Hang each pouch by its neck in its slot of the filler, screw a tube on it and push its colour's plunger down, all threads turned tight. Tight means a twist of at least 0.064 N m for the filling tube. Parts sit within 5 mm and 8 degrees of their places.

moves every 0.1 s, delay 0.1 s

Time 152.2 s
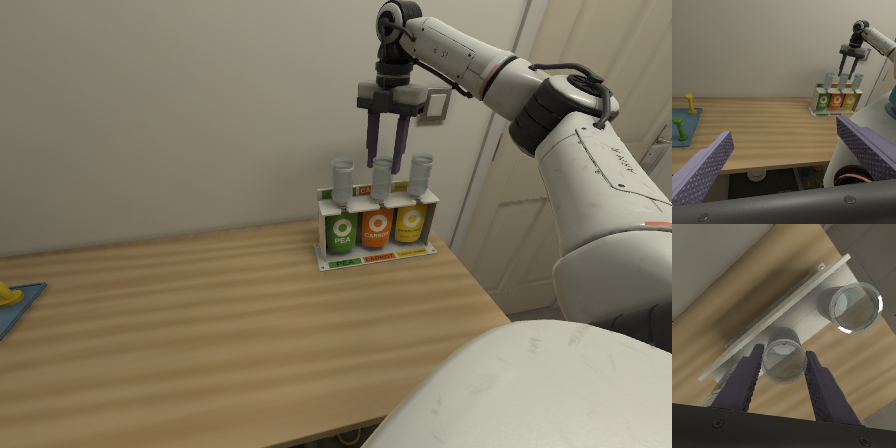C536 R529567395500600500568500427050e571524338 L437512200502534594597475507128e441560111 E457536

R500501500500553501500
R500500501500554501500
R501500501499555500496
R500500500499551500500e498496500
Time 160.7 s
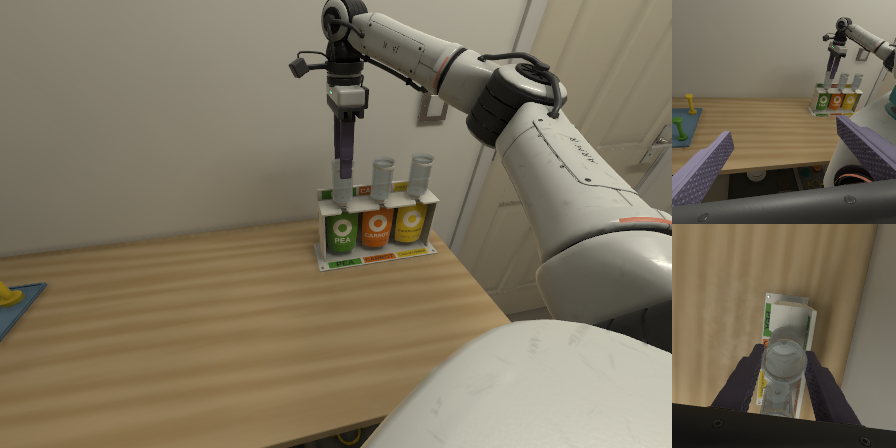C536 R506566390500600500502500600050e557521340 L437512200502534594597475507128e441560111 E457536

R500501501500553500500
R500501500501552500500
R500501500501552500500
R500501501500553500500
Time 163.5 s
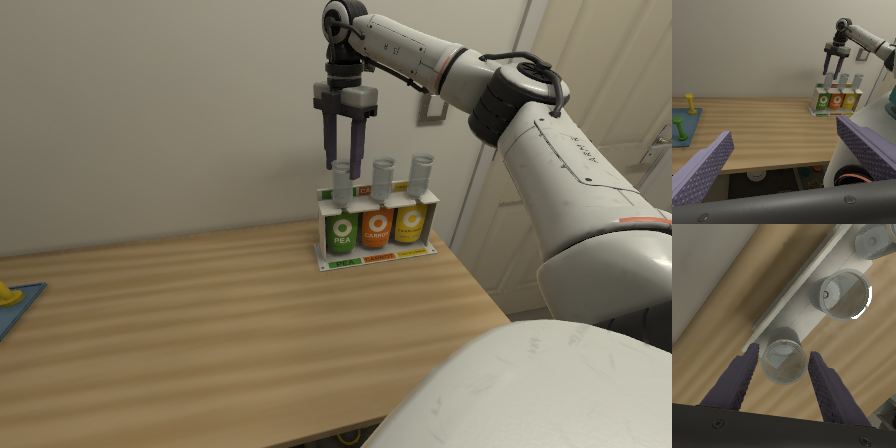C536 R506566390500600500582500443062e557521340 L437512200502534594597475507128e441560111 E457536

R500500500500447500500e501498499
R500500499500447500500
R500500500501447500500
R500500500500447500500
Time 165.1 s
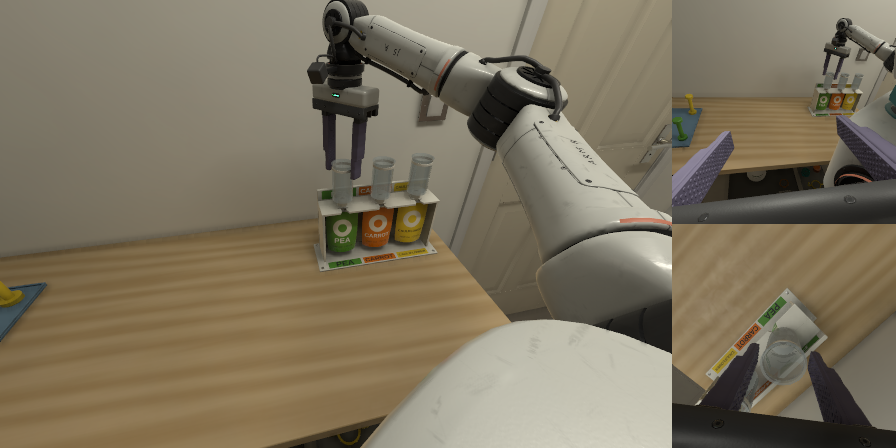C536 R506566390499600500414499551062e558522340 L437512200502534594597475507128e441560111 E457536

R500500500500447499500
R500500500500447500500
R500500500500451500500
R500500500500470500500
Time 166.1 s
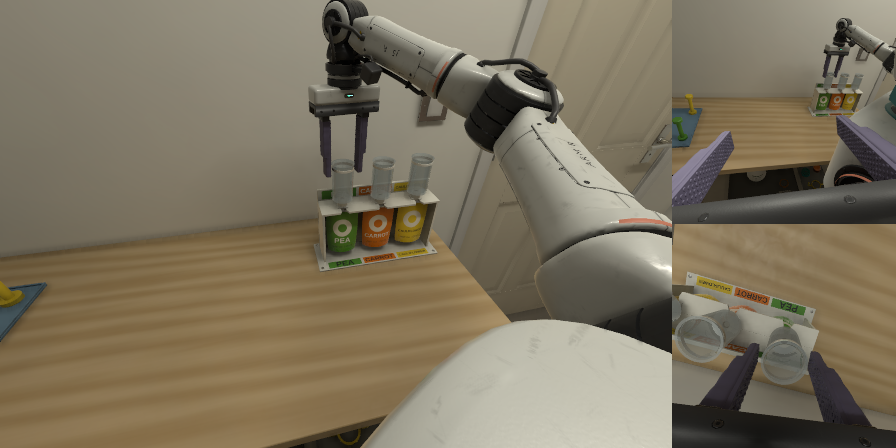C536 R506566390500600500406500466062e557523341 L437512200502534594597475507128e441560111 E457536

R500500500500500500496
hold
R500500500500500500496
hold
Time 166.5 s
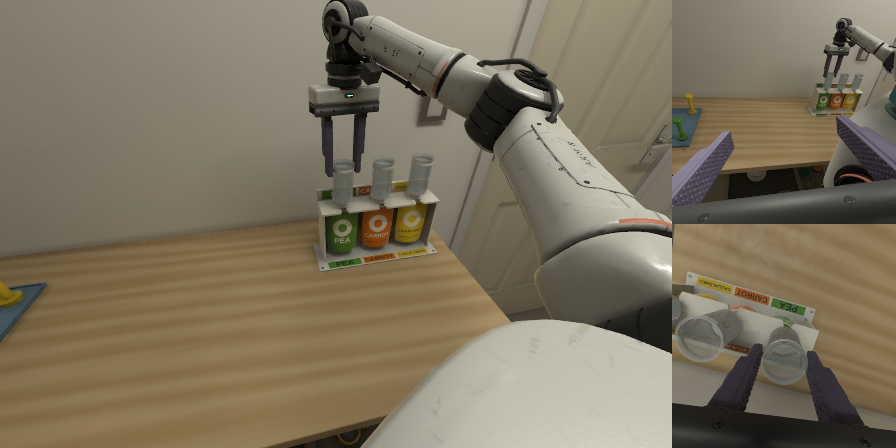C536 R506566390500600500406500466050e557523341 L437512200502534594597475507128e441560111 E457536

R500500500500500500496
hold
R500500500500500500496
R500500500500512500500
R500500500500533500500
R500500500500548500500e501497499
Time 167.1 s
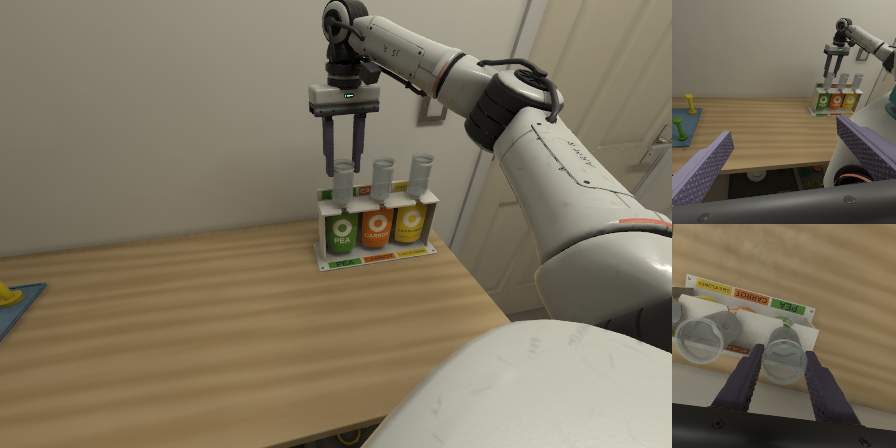C536 R506566390500600500402500480050e557523341 L437512200502534594597475507128e441560111 E457536

R500500500500552500500
R500500500500553500500
R500500500500553500500
R500500500500553500500
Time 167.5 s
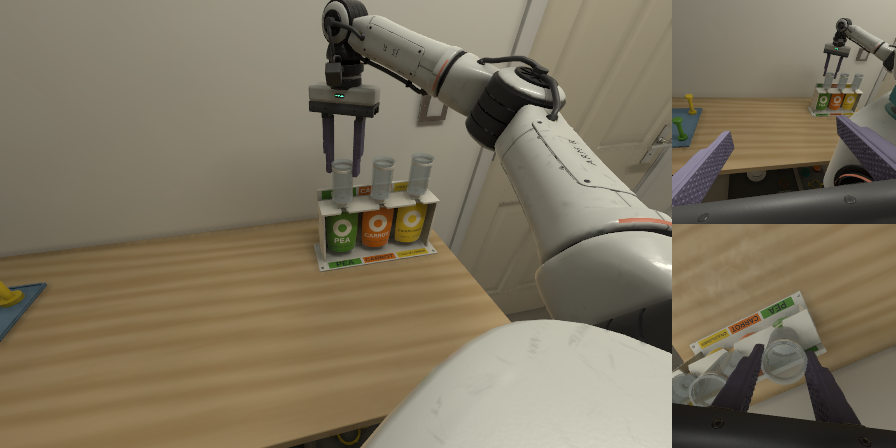C536 R506566390500600500417500556050e557522340 L437512200502534594597476507128e441560111 E457536

R499500500501553501500
R499500500501553501500
R500500500500553500500e501497499
R500501501500553500500
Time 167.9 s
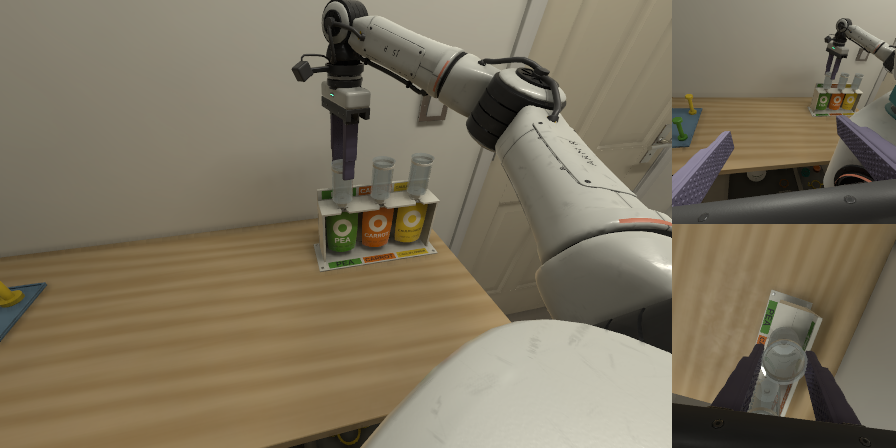C536 R506567390500600500482500598050e557522340 L437512200502534594597476507128e441560111 E457536

R500500500500552500500
R500500500500552500500
R500501500500553500500
R500501500500553500500
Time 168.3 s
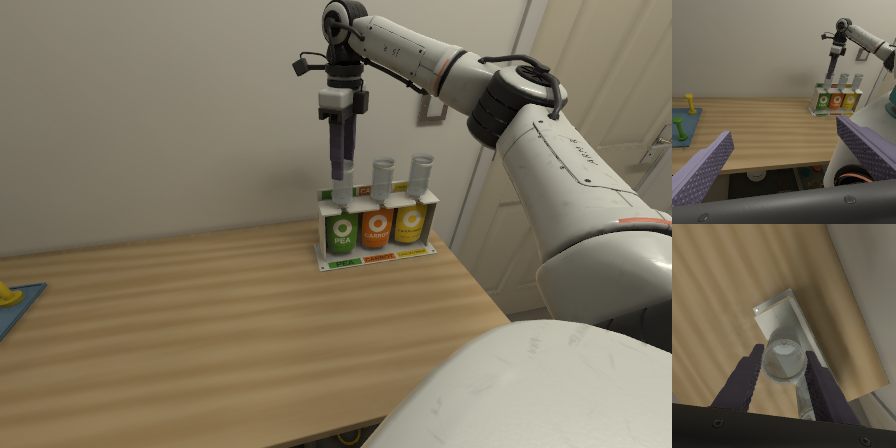C536 R506567390500600500558500581050e557522340 L437512200502534594597476507128e441560111 E457536

R500501500500553500500
R500501500500553500500
R500500500500553500500e500495499
R500500500500553500500
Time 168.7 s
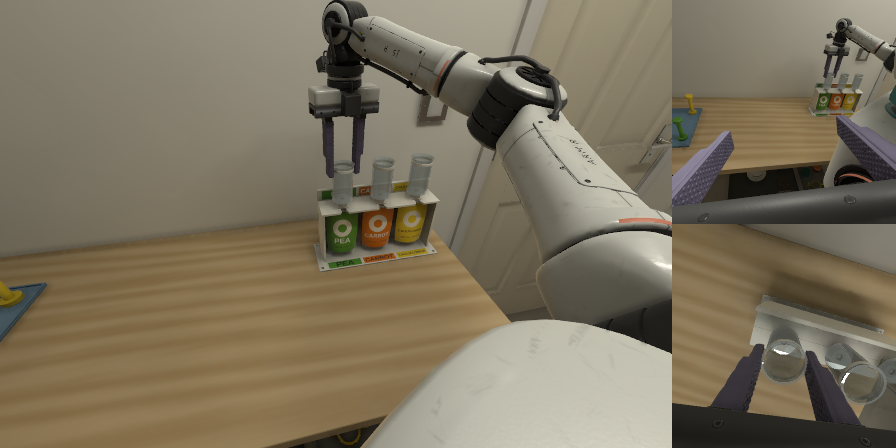C536 R506567390500600500599500514050e558521340 L437512200502534594597476507128e441560111 E457536

R500500500500553500500
R500501500500552500500
R500501500500552500500
R500501500500553500500
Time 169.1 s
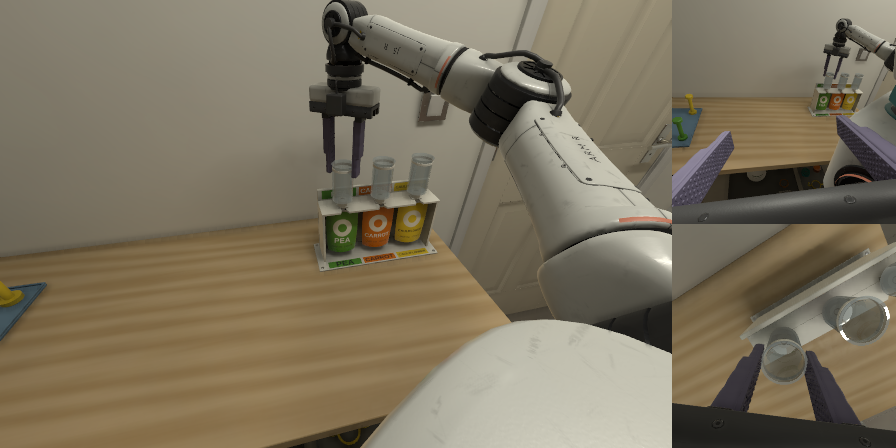C536 R506567390500600500585500447050e558520340 L437512200502534594597475507128e441560111 E457536

R500501501500554500500
R500500501500554500500
R500500500500554500496
R500500500500542500500
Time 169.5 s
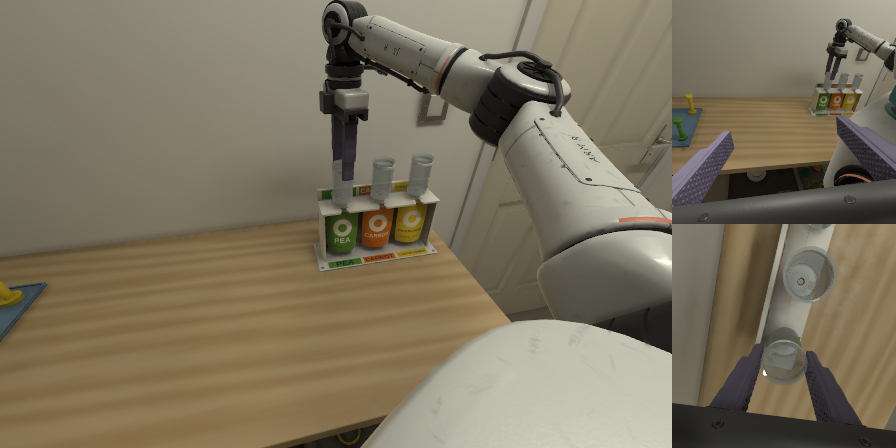C536 R506567390500600500512500401051e558521340 L437512200502534594597476507128e441560111 E457536

R500500500500521500500
R500500500
R500500500500501500496
hold
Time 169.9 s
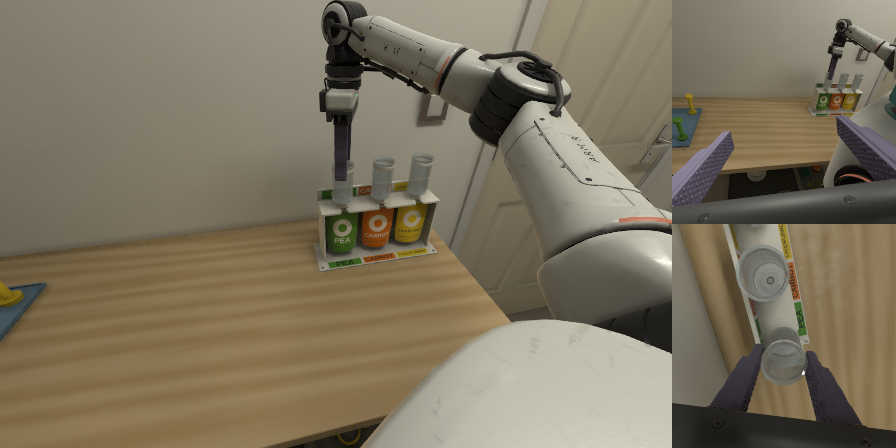C536 R506567390500600500484500401050e558521340 L437512200502534594597475507128e441560111 E457536

hold
hold
hold
hold
R500500500500500500512
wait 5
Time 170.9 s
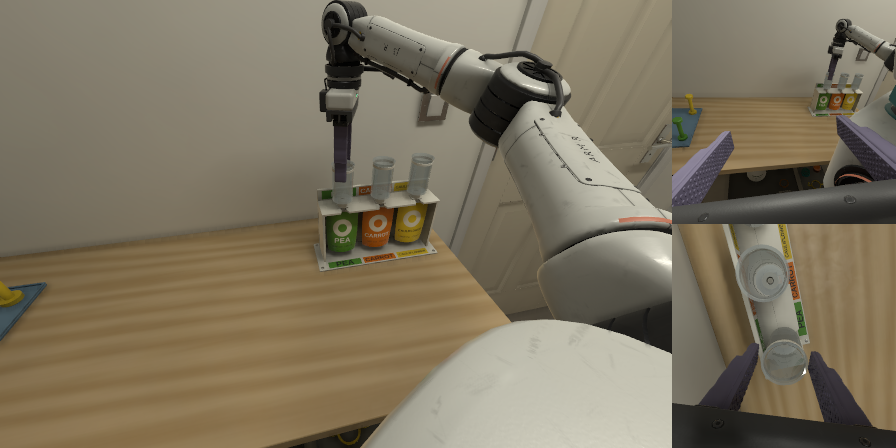C536 R506567390500600500484500401062e558521340 L437512200502534594597475507128e441560111 E457536

hold
hold
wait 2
R500500500500478500500
R500500500500456500500e501498499
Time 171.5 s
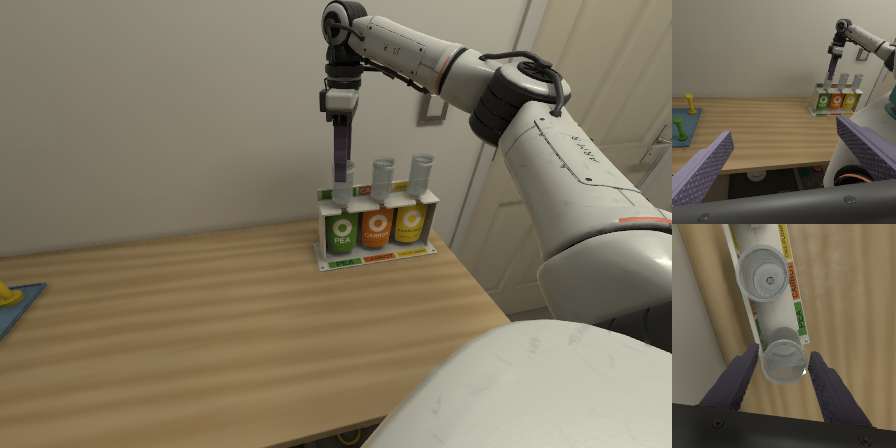C536 R506567390500600500497500400062e558521340 L437512200502534594597475507128e441560111 E457536

R500500500500448500500
R500499500500451500500
R500500500500469500500
hold
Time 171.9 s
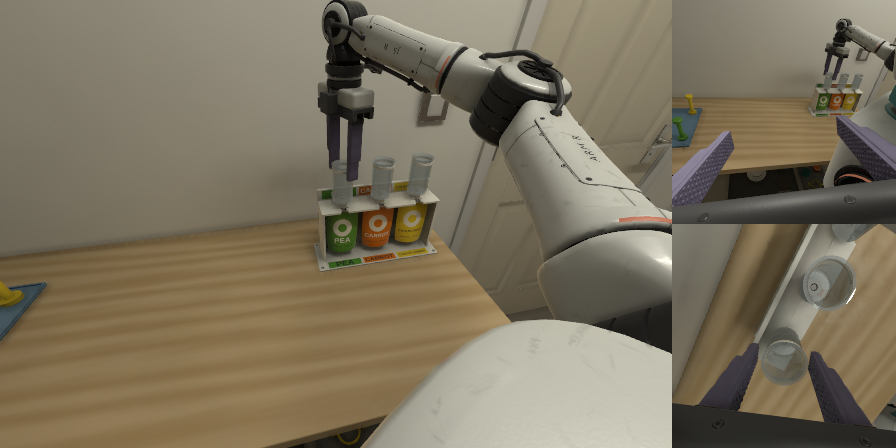C536 R506567390500600500559500419062e558520340 L437512200502534594597475507128e441560111 E457536

hold
R500500500500500500496
hold
hold
R500500500500500500496
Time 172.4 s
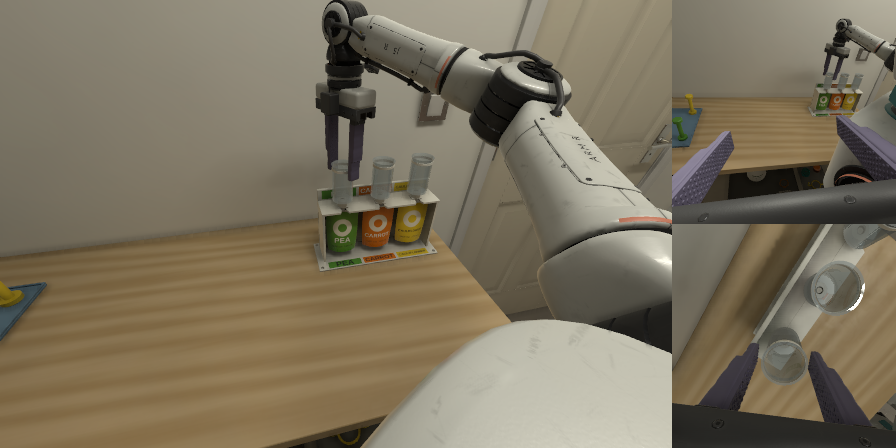C536 R506567390500600500560500420058e558520340 L437512200502534594597475507128e441560111 E457536

hold
R500500500500500500496
hold
R500500500500500500496
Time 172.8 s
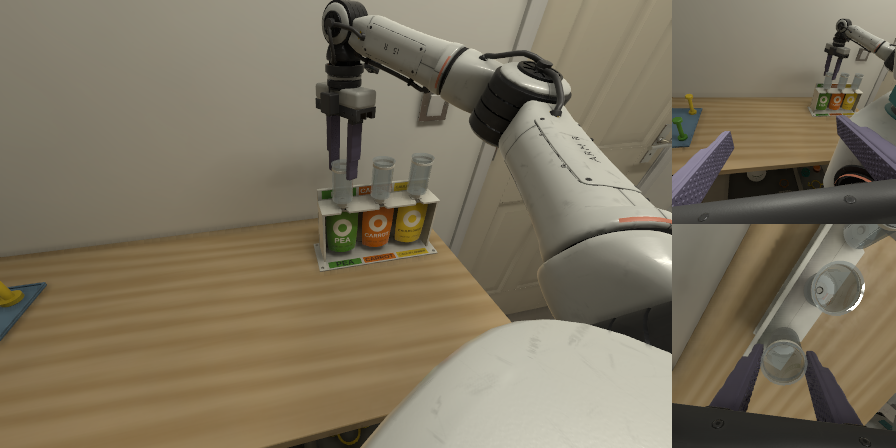C536 R506567390500600500560500420051e558520340 L437512200502534594597475507128e441560111 E457536

hold
R500500500500500500496
R500500500500503500500
R500500500500514500500
R500500500500526500500
R500500500500534500500
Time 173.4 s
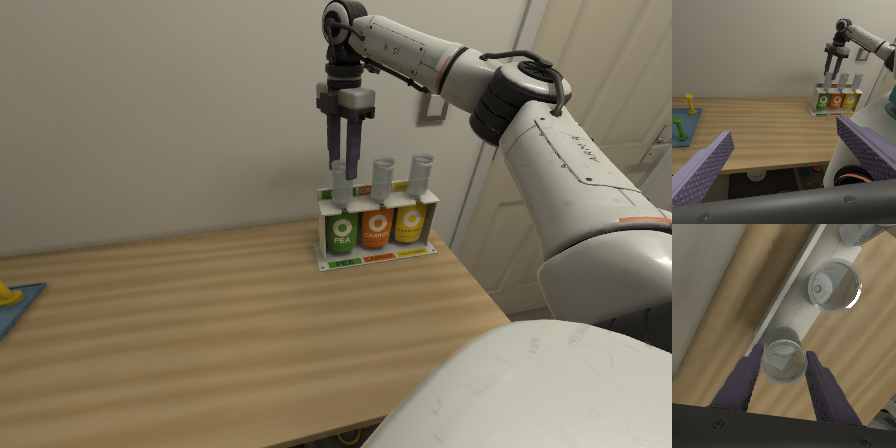C536 R506567390500600500549500413052e558520340 L437512200502534594597476507128e441560111 E457536

R500500500500537500506
R500500500500537500506
R500500500500537500500
R501500500500532500500
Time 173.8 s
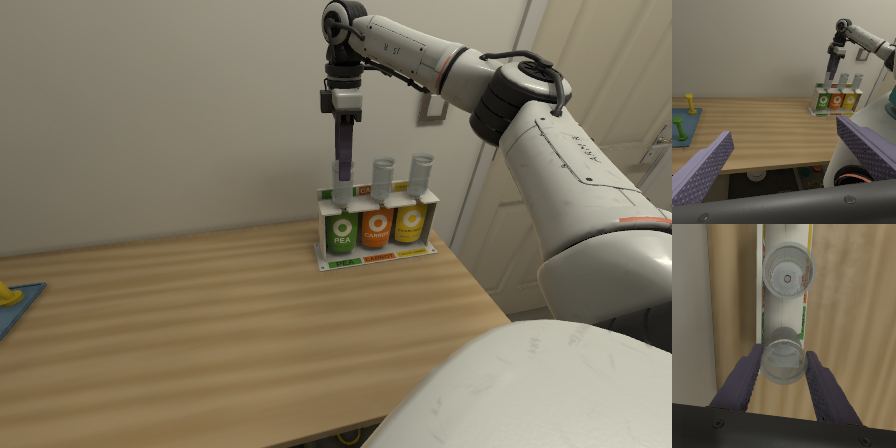C536 R506567390500600500497500400052e558520340 L437512200502534594597475507128e441560111 E457536

R500500500500525500500
R500500500500514500500
R500500500500505500506
hold
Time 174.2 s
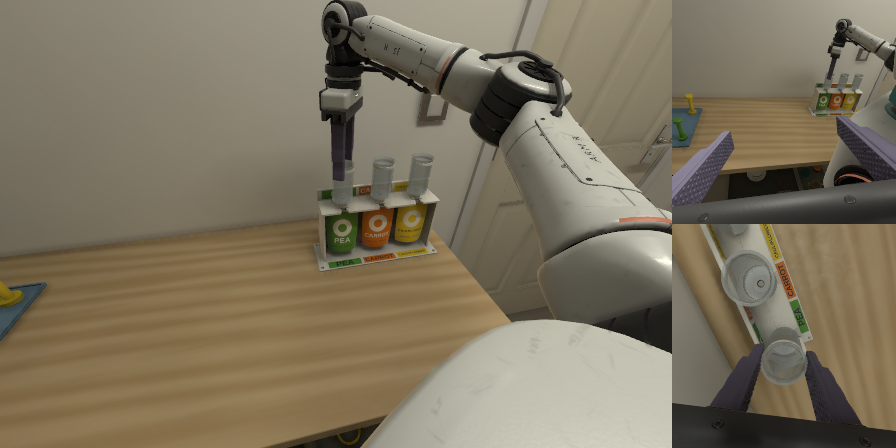C536 R506567390500600501468501405050e558520340 L437512200502534594597475507128e441560111 E457536

hold
R500500500500501500506
hold
hold
R500500500500501500512
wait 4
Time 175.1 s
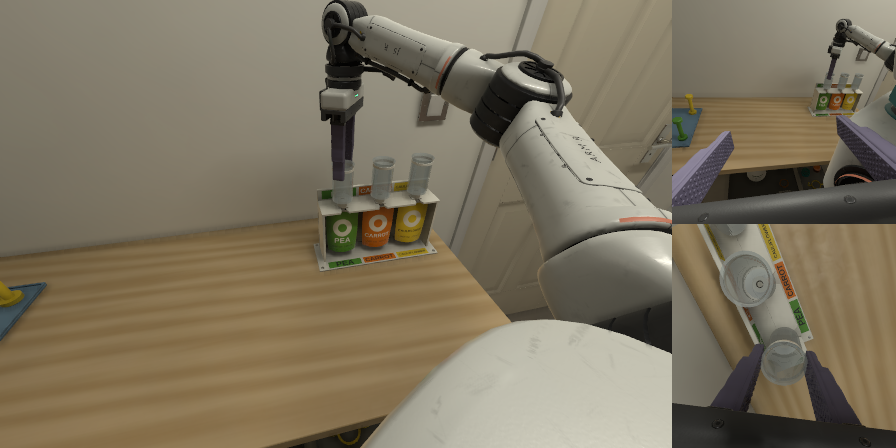C536 R506567390500600501467501405062e558520340 L437512200502534594597475507128e441560111 E457536

hold
hold
hold
R500496500500497500500
R500492500500494500500
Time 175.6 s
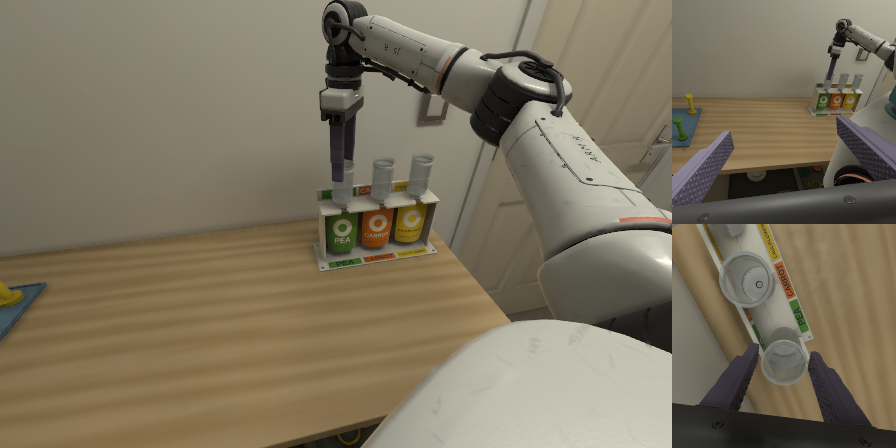C536 R506566390500600501468501405062e558520340 L437512200502534594597475507128e441560111 E457536

R500485500500490500500
R502481500500485500500
R509483502500483500500e501491497
R517487504500482500500e507493497
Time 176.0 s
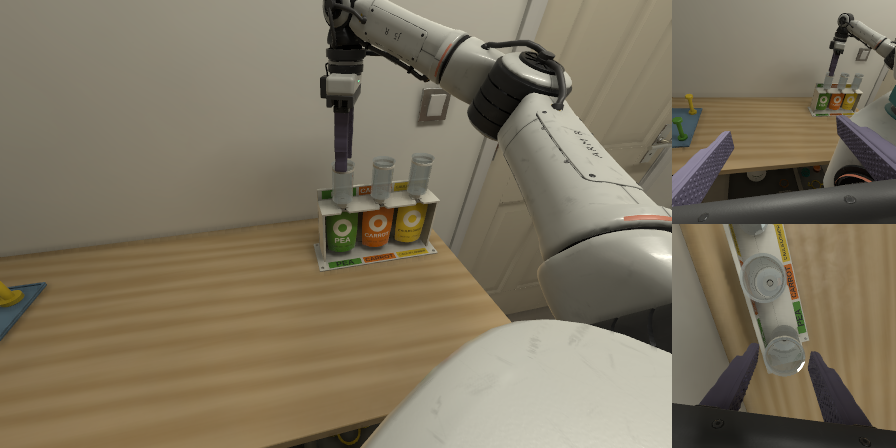C536 R508559390500600501488500401062e557517339 L437512200502534594597475507128e441560111 E457536

R525493506500482500500
R530498506500482500500
R532501507500482500500
R532501507500482500500
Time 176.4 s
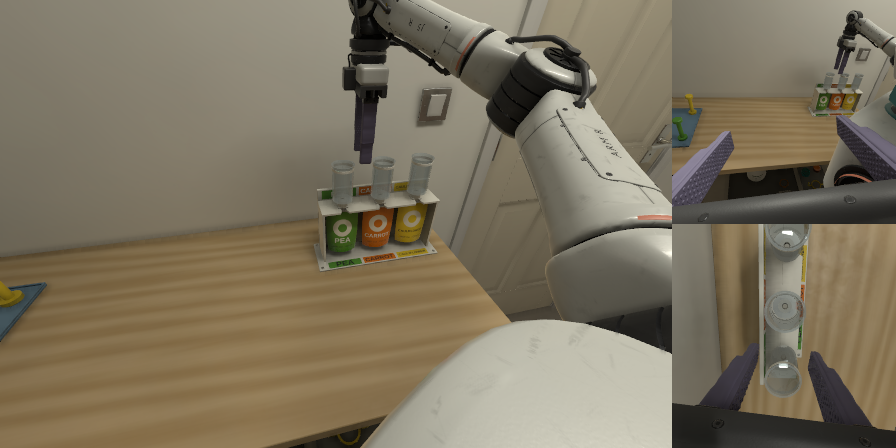C536 R520558393499600500516500401062e564518338 L437512200502534594597475507128e441560111 E457536

R527505506500482499500
R520510504500482499500
R511516502500482500500
R505519501500484500500
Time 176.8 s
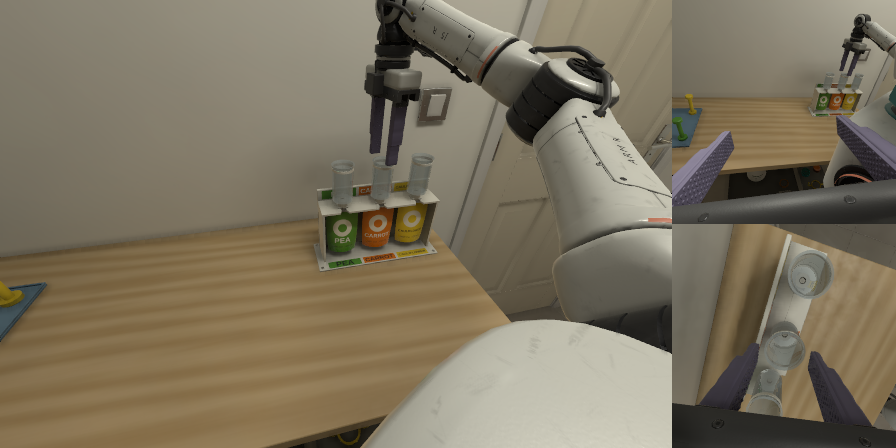C536 R529562395500600500543500410062e570521337 L437512200502534594597475507128e441560111 E457536

R501515501500488500500
R500510500500492500500
hold
R500501500
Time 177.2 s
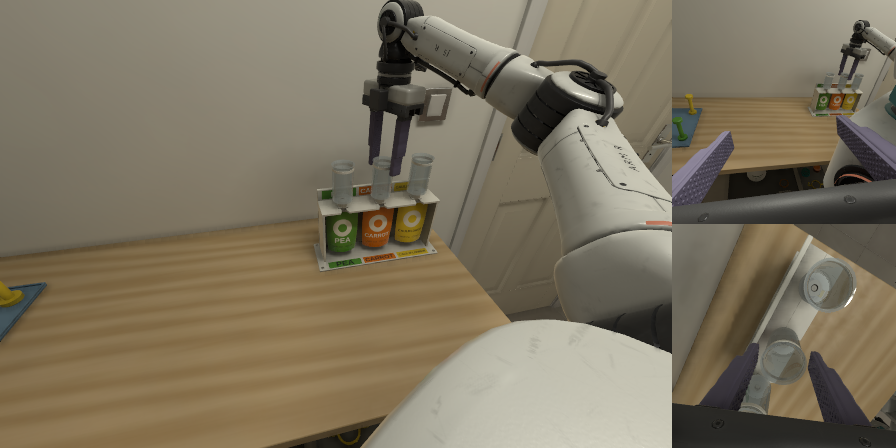C536 R529567395500600500554500416062e572523337 L437512200502534594597475507128e441560111 E457536

hold
hold
R499500500
R499500500500500500496
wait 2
R499500500500500500496
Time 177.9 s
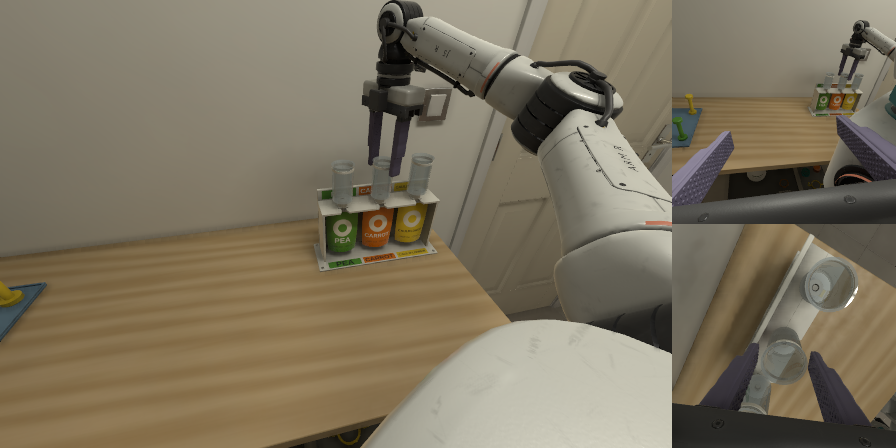C536 R529567395500600500554500416058e572523337 L437512200502534594597475507128e441560111 E457536

hold
R500500500500500500496
hold
R500500500500500500496
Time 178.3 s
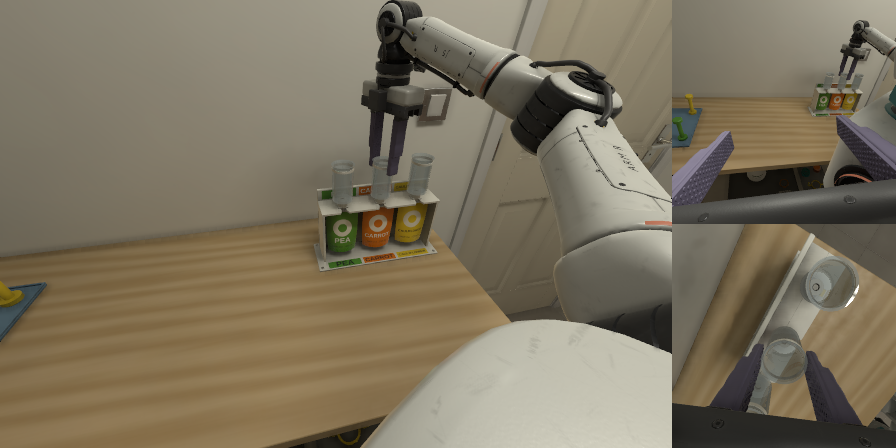C536 R529567395500600500554500416051e572523337 L437512200502534594597475507128e441560111 E457536

hold
R500499500500500500496
R500499500500502500500
R500500500500514500500
R500500500500527500500
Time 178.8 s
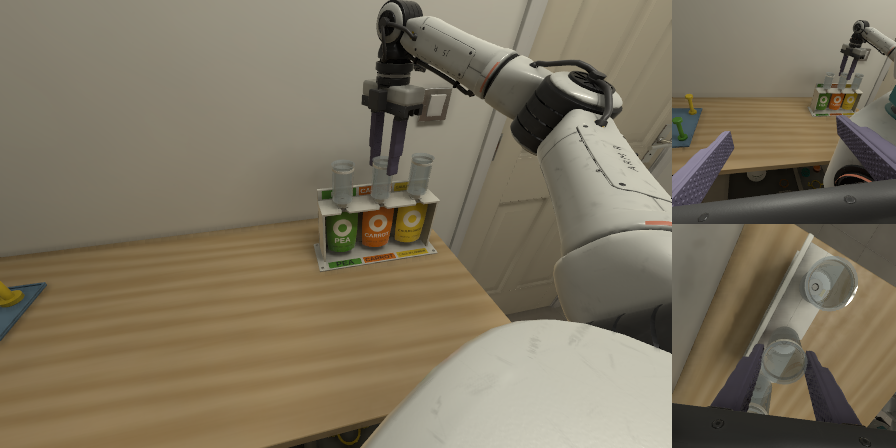C536 R529566395500600500547500412051e571523337 L437512200502534594597476507128e441560111 E457536

R500500500500536500500
R500500500500539500500
R501500500500539500500e501497499
R501500500500538500500
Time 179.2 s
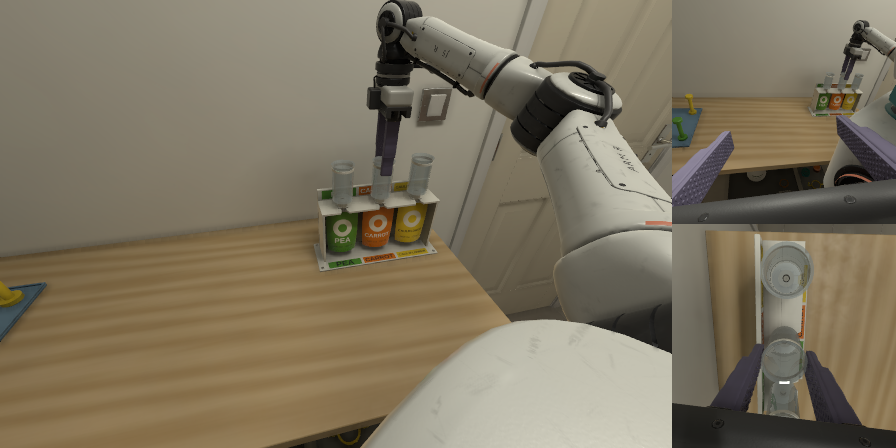C536 R529567395500600500495500400051e572522337 L437512200502534594597475507128e441560111 E457536

R500500500500533500500
R500500500500526500496
R500500500500515500496
R500500500499506500506
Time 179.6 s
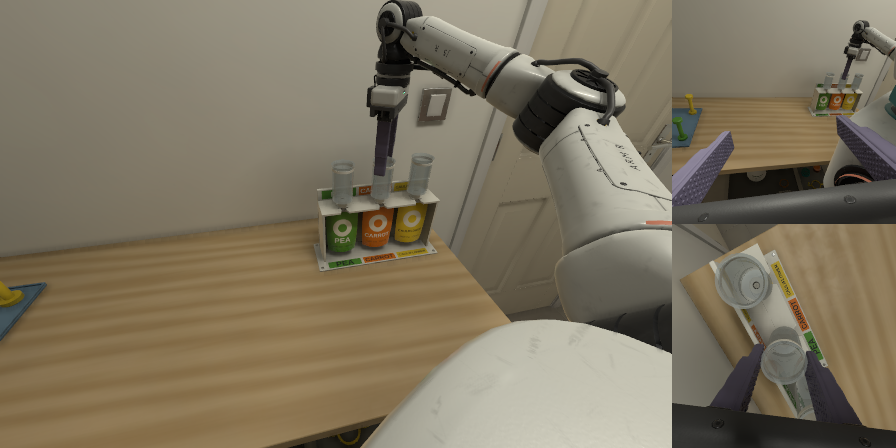C536 R529567395500600501458501409050e572522337 L437512200502534594597475507128e441560111 E457536

R500500500499501500506
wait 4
R500500500500500500512
hold
hold
hold
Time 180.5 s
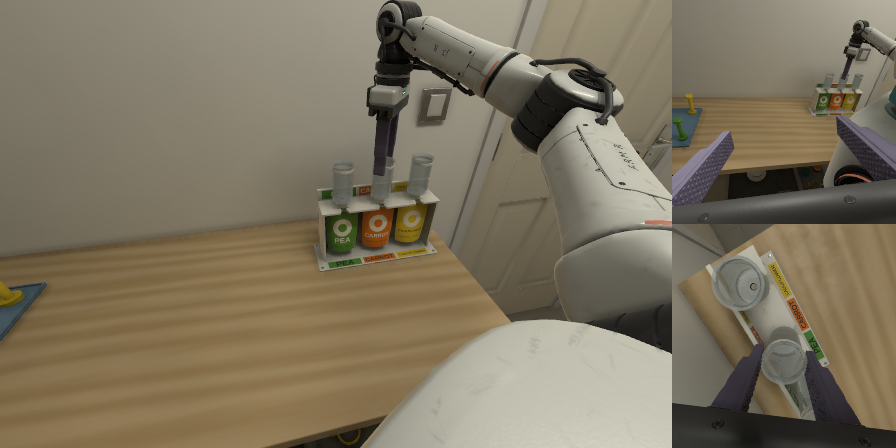C536 R529567395500600500458500409050e571522337 L437512200502534594597475507128e441560111 E457536

hold
hold
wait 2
R500500500500479500500
R500500500500457500500
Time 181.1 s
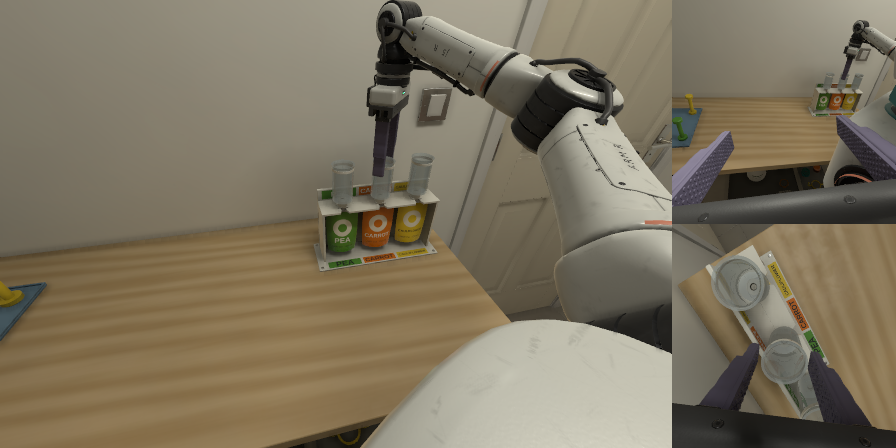C536 R529567395500600500461500408062e571522337 L437512200502534594597475507128e441560111 E457536

R500500500500449500500
R500499500501448500500
R500500500501448500500
R500500499500448500500e501498499
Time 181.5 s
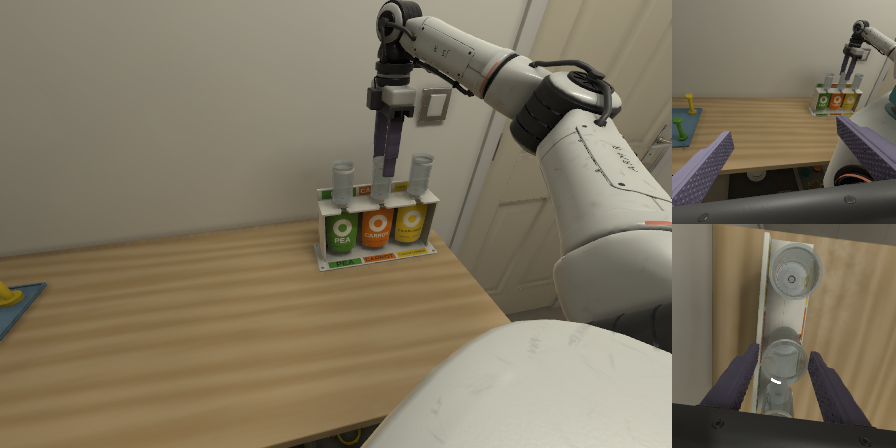C536 R529566395500600501536501407062e572523338 L437512200502534594597475507128e441560111 E457536

R500500500500448500500
R500499500500448500500
R500500500500449500500
R500500500500452500500
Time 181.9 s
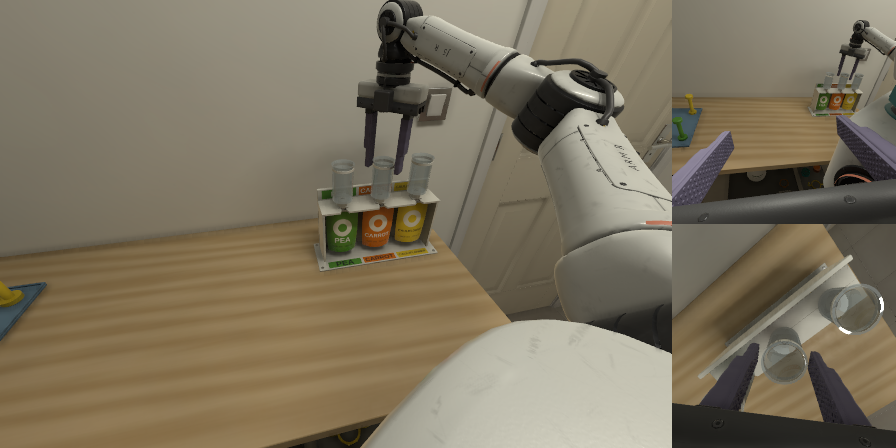C536 R529566395500600500592500460062e571523337 L437512200502534594597475507128e441560111 E457536

R500500500500470500500
hold
R500500500500499500500
hold
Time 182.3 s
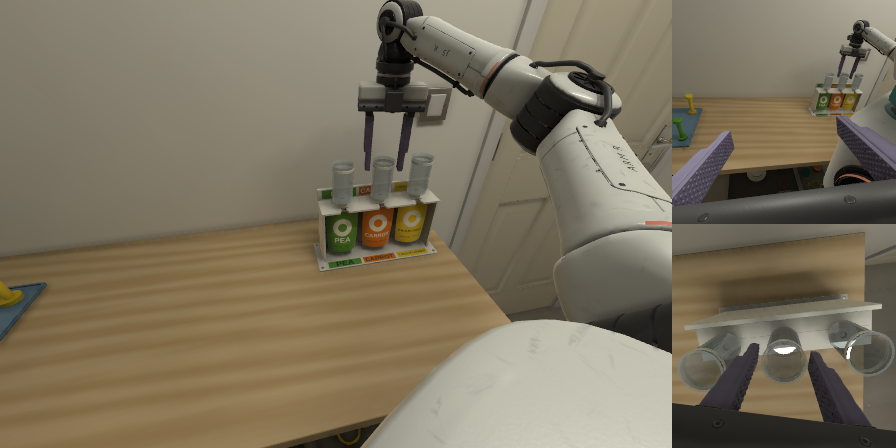C536 R529566395500600500600500495062e571523338 L437512200502534594597475507128e441560111 E457536

R500500500501500500500
R500498501502500500500
R500495501504500500500
R500491502507500500500
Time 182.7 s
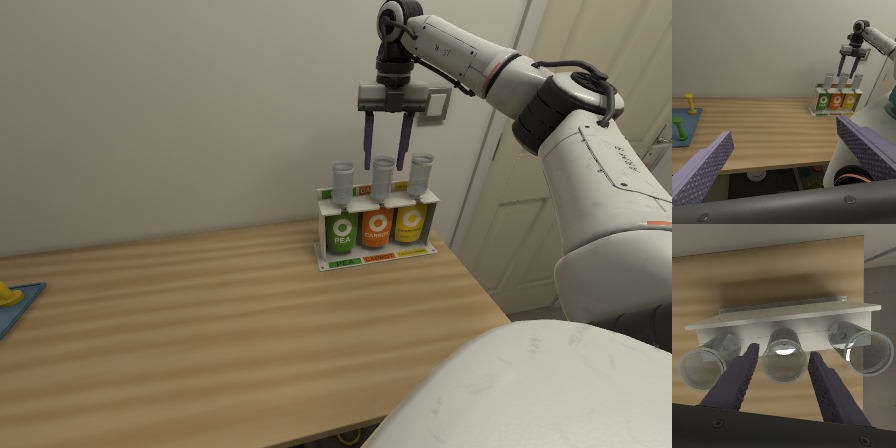C536 R529565395500600503600500496062e573523337 L437512200502534594597475507128e441560111 E457536

R499488501509500500500
R496487496512498500500
R493487489513496501496
R489490479512494502500
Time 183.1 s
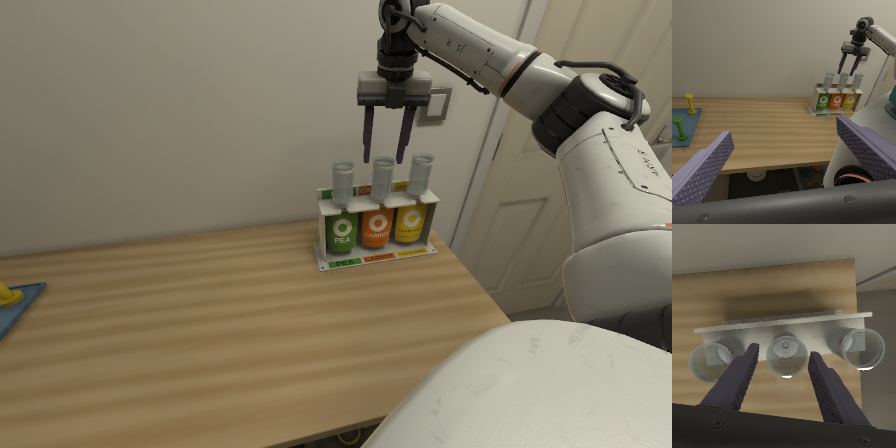C536 R527560393499598520600501499062e580524334 L437512200502534594597475507128e441560111 E457536

R484495471510491503500
R477501464508488504497
R471505461506487505500e516505492
R465507466505486505500
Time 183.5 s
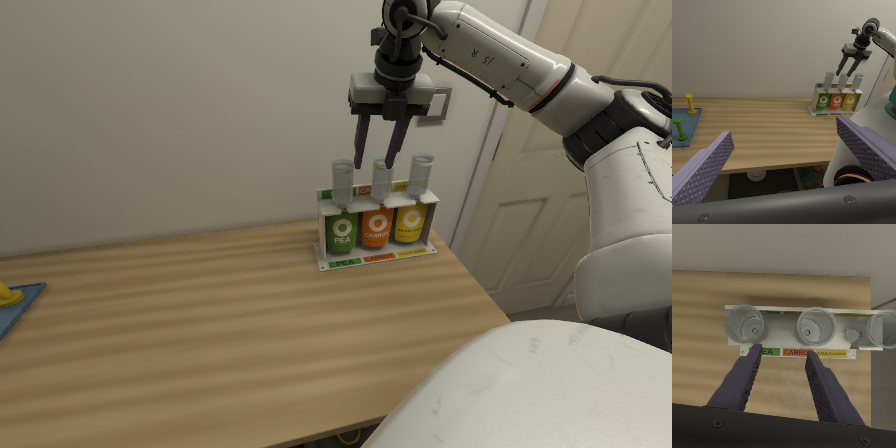C536 R518559379489594533599506516055e588527331 L437512200502534594597475507128e441560111 E457536

R459507473505486504500
R452509482505486504500
R448508490506486505500
R445508494506486505500
